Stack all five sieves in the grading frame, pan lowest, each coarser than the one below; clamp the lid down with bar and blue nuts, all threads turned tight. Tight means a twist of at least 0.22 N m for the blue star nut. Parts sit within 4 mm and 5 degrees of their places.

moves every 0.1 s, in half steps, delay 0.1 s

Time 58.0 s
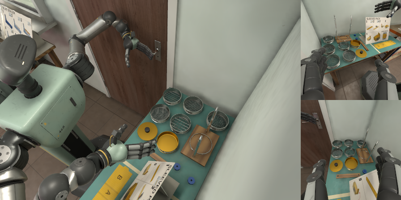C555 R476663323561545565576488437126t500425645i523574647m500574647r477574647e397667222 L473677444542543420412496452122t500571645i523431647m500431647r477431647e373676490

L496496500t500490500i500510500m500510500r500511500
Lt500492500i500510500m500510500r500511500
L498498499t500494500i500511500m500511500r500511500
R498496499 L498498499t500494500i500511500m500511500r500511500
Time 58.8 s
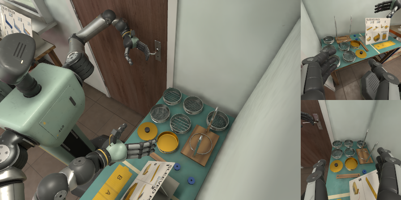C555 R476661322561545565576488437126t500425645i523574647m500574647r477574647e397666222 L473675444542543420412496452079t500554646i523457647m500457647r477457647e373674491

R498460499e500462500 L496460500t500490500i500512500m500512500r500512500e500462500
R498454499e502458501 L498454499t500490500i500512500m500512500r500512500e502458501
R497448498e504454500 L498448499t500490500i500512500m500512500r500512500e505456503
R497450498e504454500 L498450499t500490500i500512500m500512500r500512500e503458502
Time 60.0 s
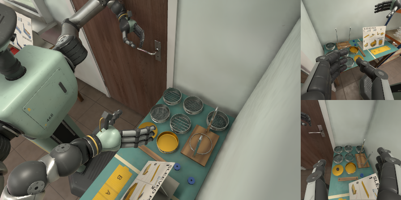C555 R476635322561545565576488437126t500425645i523574647m500574647r477574647e397640222 L473649444542543420413496452019t500521645i523485647m500485647r477484647e373649491

R497464498e500466500 L497464498t500500501i500498500m500498500r500498500e500466500
R497466498e500466500 L497466498t500504502i500496501m500496501r500496501e500466500
R497462498e500464500 L498462499t500506504i500493502m500493502r500493502e502464501
R497466498e500466500 L498466499e502466501
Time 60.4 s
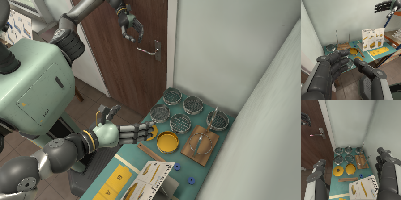C555 R476627322561545565576488437126t500425645i523574647m500574647r477574647e397633222 L473641444542543420412496452013t500517644i523486646m500486646r477486646e373642491

R498466499e500468500 L497466501e503468499
R497462501e502464501 L496460500e501462498
R496456500e500458500 L497456498e500456500
R497452498e500454500 L497452498e502454501
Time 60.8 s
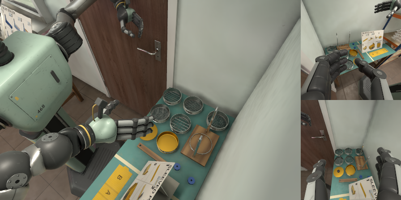C555 R476619323561545565576488437126t500425645i523574647m500574647r477574647e397625222 L473633444542543420413496452017t500518645i523484646m500484646r477484646e373634491

R497454498e500456500 L497454498e502456501
R498454499e500456500 L497454498e500456500
R498456499e500458500 L497456498e500456500
R497454498e500456500 L498454499e500454500
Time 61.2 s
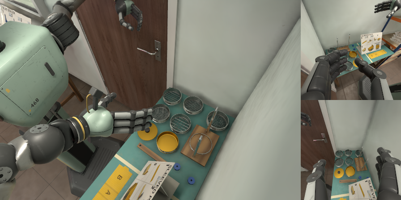C555 R476610322561545565576488437126t500425645i523574647m500574647r477574647e397615222 L473624444542543420413496452017t500518645i523484646m500483646r477483646e373624491

R496456500e500456500 L497456501e500456500
R496456500e500458500 L496456500e500458500
R497458498e500460500 L497458498e500460500
R497458498e500460500 L497458498e502460501
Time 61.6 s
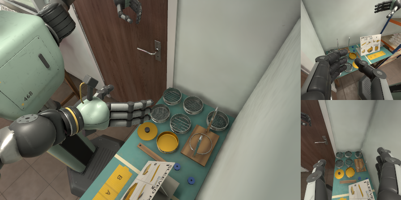C555 R476600323561545565576488437126t500425645i523574647m500574647r477574647e397606222 L473614444542543420413496452017t500518645i523483646m500483646r477483646e373615491

R497458498e500460500 L497458498e502460501
R497458498e500460500 L497456498e502460501
R497462498e500462500 L497460498e500460500
R496468500e498466499 L498466499e498462499
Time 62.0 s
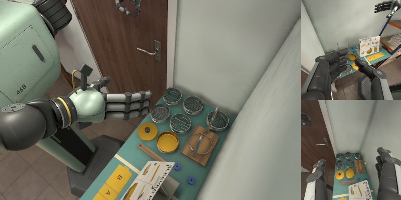C555 R476592322561545565576488437126t500425645i523574647m500574647r477574647e397597222 L473605444542543420412496452017t500518645i523483646m500483646r477483646e373606491

R496474500e496472500 L497474501e498466499
R497482498e497480501 L496482500e500478500
R498490499 L497490498
hold
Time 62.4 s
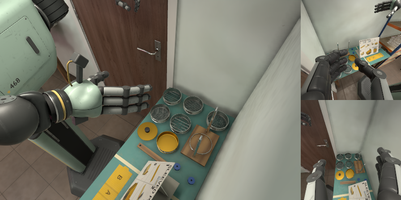C555 R476587322561545565576488437126t500425645i523574647m500574647r477574647e397591222 L473601444542543420412496452017t500518645i523483646m500483646r477483646e372599490

hold
hold
hold
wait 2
L501498498503500499500
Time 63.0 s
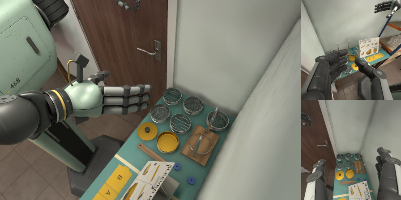C555 R476587323561545565576488437126t500425645i523574647m500574647r477574647e397591222 L473601444542543420412496452017t500518645i523483646m500483646r477483646e373599491

R497498498 L507498499505502498500
L512498500508502498500e511480509
L514498499511502497500e511474509
L518496496512502495500e515472511
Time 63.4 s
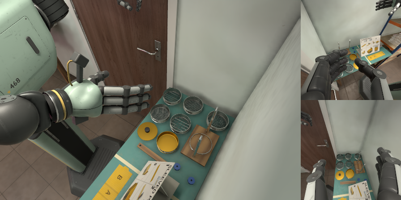C555 R476587323561545565576488437126t500425645i523574647m500574647r477574647e397591222 L476601444542546422412499453017t500518645i523483646m500483646r477483646e374597492

L522496494515504494500e521470512
L527498492517504494500e526464515
L533498491517506494500e532462513
L539500487518506492500e536460513
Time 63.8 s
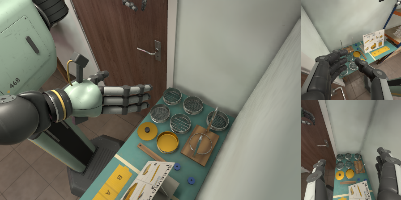C555 R476587323561545565576488437126t500425645i523574647m500574647r477574647e397591222 L481601443541553426411508456017t500518645i523483646m500483646r477483646e379590494

L542502482518508492500e542456514
L545504477519510490500e548456513
L548508472519510490500e554460510
L551510467519512490500e561458509
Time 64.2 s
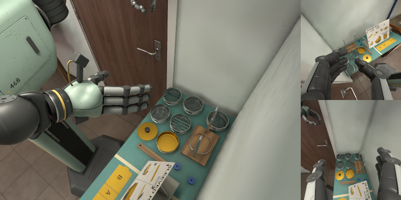C555 R476587323561545565576488437126t500425645i523574647m500574647r477574647e397591222 L492602439540560431409519464017t500518645i523483646m500483646r477483646e388581497

L553514459518514487500e566464505
L556520449518514487500e571466503
L557526440517516486500e579472498
L553532434514516487500e581482495
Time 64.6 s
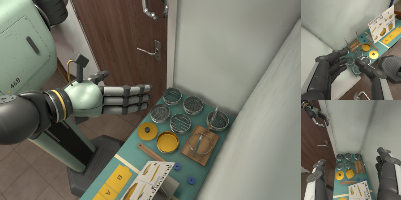C555 R476587323561545565576488437126t500425645i523574647m500574647r477574647e397591222 L504607430538567435407531478017t500518645i523483646m500483646r477483646e402572498

L551538425510516487500e581488490
L546544418507516488500e584496485
L541552411504516489500e589512481
L535558405501516489500e586522477
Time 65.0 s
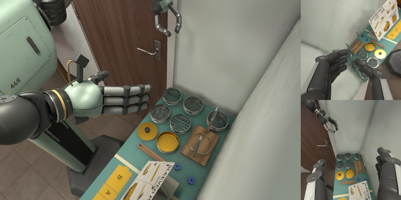C555 R476587323561545565576488437126t500425645i523574647m500574647r477574647e397591222 L515616413535568435409540492017t500518645i523483646m500483646r477483646e420570497

L529562399499516490500e584530473
L518570398496512491500
L513572395491510491500
L504576395490508494500
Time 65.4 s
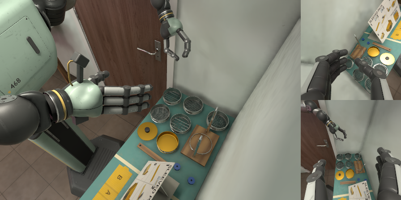C555 R477587322561545565576488437126t500425645i523574647m500574647r477574647e397591222 L522631391532564430411546502017t500518645i523483646m500483646r477483646e438576491

L497576400489502496500e553578463
L489578405485498498500e539590462
L481582407484496500500e526598462
L478576412484492500500e516602459
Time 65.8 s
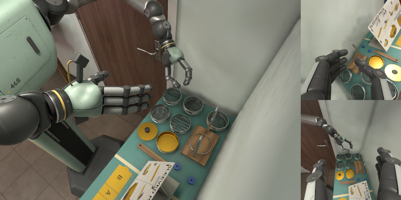C555 R476587322561545565576488437126t500425645i523574647m500574647r477574647e397591222 L521648370531556423412547499017t500518645i523483646m500483646r477483646e450593484

L474572419482488504500e500604459
L473570425481484505500e485610457
L474566433481478505500e473610455
L472562443480474507500e456608455
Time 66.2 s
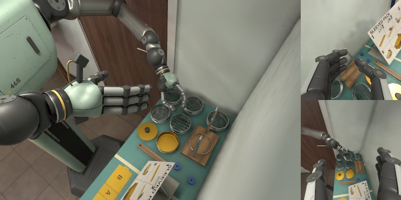C555 R476587322561545565576488437126t500425645i523574647m500574647r477574647e397591222 L517663352537547420411543484017t500518645i523483646m500483646r477483646e450615475

L474558453482470508500e444606453
L480550466483466509500e433596451
L485544478484462512500e425590449
L491536492485460510500e421580449
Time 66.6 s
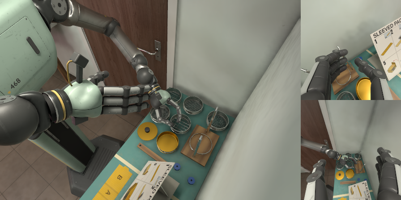C555 R476587322561545565576488437126t500425645i523574647m500574647r477574647e397591222 L513675343552540424415533459017t500518645i523483646m500483646r477483646e439637465

L495532502485460510500e418570445
L498526512487460511500e419560443
L501522523490458510500e422550443
L501520531491458511500e427542443
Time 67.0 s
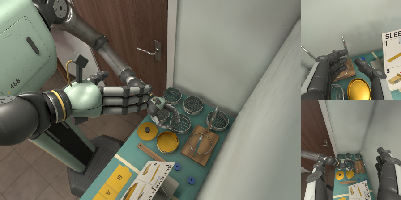C555 R476587322561545565576488437126t500425645i523574647m500574647r477574647e397591222 L513682344569538439429520432017t500518645i523483646m500483646r477483646e421652454

L500520537493460512500e429536442
L496522544495462513500e433530444
L492526548497464514500e436522446
L487528548497466514500e441516449
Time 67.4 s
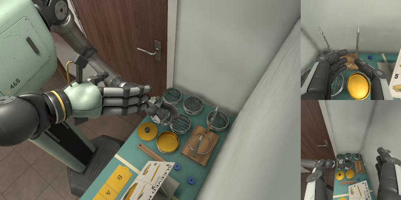C555 R476587322561545565576488437126t500425645i523574647m500574647r477574647e397591222 L513687353580543459450510414017t500518645i523483646m500483646r477483646e405659443

L483532548496468516500e447512452
L478534547497470517500e450510454
L475534545500472516500e455506457
L472532542501476514500e461504460
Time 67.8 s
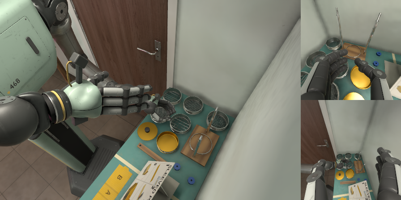C555 R476587322561545565576488437126t500425645i523574647m500574647r477574647e397591222 L509695364582552476470503405017t500518645i523483646m500483646r477483646e393662434

L473528535499480513500e467502465
L473524531499482513500e473500471
L475522528500484512500e478498474
L478518522500488509500e482498479
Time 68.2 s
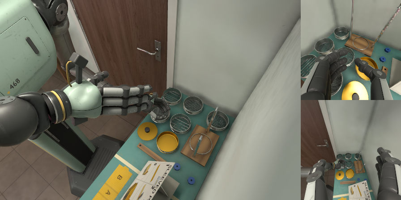C555 R476587322561545565576488437126t500425645i523574647m500574647r477574647e397591222 L504701371579561488484501401017t500518645i523483646m500483646r477483646e385662427

L484514516499490506500e486500483
L490508510500494504500e493500487
L493504508
hold
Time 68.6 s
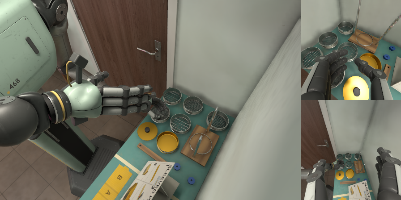C555 R476587322561545565576488437126t500425645i523574647m500574647r477574647e397591222 L501704374576564492490500400017t500518645i523483646m500483646r477483646e381662424

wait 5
L498498503
hold
hold
L497498501
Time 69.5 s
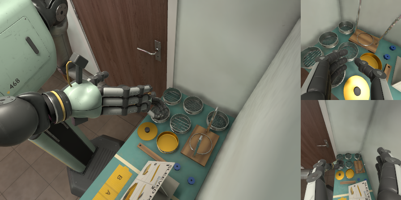C555 R476587322561545565576488437126t500425645i523574647m500574647r477574647e397591222 L501704375576564492490500400017t500518645i523483646m500483646r477483646e381661424

hold
L500512496502498501500
L504530489503498502500
L506552481507498504500
L510568474509498505500
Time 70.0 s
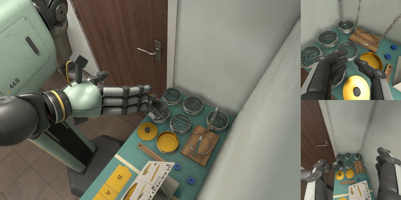C555 R476587322561545565576488437126t500425645i523574647m500574647r477574647e397591222 L501707373576565494491501400017t500518645i523483646m500483646r477483646e382662422

L510576469509498505500
L509576471509498505500e540510458
L506560478507498504500e536506465
L503540486505498503500e525504472
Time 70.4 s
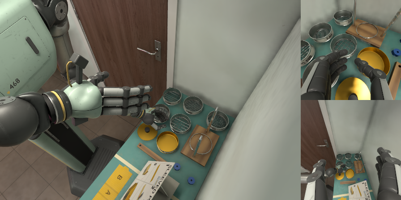C555 R476587322561545565576488437126t500425645i523574647m500574647r477574647e397591222 L504723367574568500492508401017t500518645i523483646m500483646r477483646e389664412

L499520493
L498508499
hold
hold
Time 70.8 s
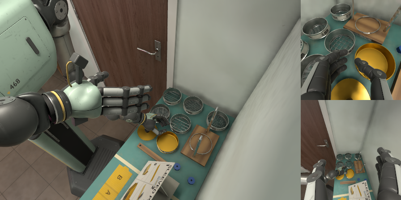C555 R476587322561545565576488437126t500425645i523574647m500574647r477574647e397591222 L505729365573569502493510401017t500518645i523483646m500483646r477483646e392665409

L510504490
L518514480497500501500
L513528484
L505536496t500498500i500501500m500501500r500501500
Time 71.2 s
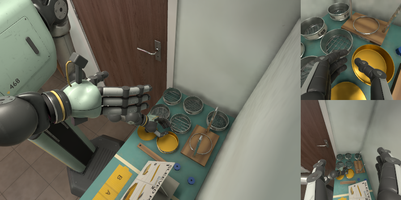C555 R476587322561545565576488437126t500425645i523574647m500574647r477574647e397591222 L507732362573569502493509401017t500518645i523483646m500483646r477483646e394665406

L497534501t500494500i500504500m500504500r500505500
L496524503
L498514503t500494500i500504500m500504500r500505500
Lt500494500i500504500m500504500r500505500
